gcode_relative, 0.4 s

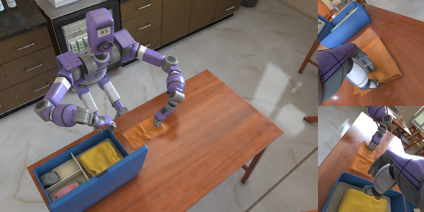R 530 -228 187, 0 0 -100, 19 98 0, 34, tips 15 22 124, 21 71 125, 4 71 125, -13 72 121. L 571 123 15, 0 -2 -100, 4 100 -2, 27, tips 15 -24 124, 21 -66 125, 4 -65 125, -13 -65 121. Base. Camera 1401 -590 1486, -49 41 -77, 61 79 3

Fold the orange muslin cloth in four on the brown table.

T2 G91 G1 X0.4 Y-5.2 Z0.2 A0.0 B0.0 C0.0 S13.5
T2 M100 (thumb) -0.1 -4.0 0.3
T2 M100 (index) 0.0 5.8 0.0
T2 M100 (middle) 0.0 5.9 0.1
T2 M100 (ring) 0.0 6.0 0.0
